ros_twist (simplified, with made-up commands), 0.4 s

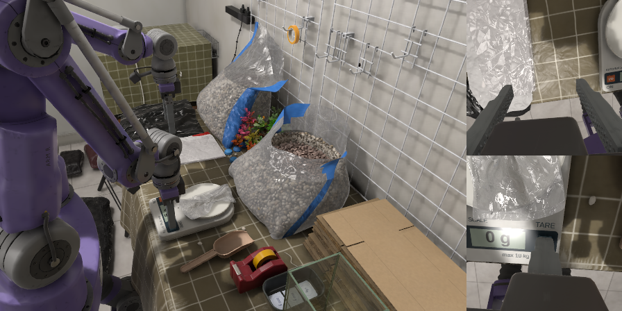R 223 -32 43, 0 0 -100, -9 -100 0, 0. L 318 231 189, 0 1 -100, -16 -99 -1, 80. Camera 73 -692 704, 37 74 -56, 89 -45 0

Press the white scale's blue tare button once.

right_twist: {linear: {x: 0.001, y: 0.000, z: -0.014}, angular: {x: 0.00, y: 0.00, z: 0.00}}
right_gripper: {position: 0.000}
left_twist: {linear: {x: -0.001, y: 0.000, z: 0.000}, angular: {x: 0.00, y: 0.00, z: 0.00}}
left_gripper: {position: 0.080}
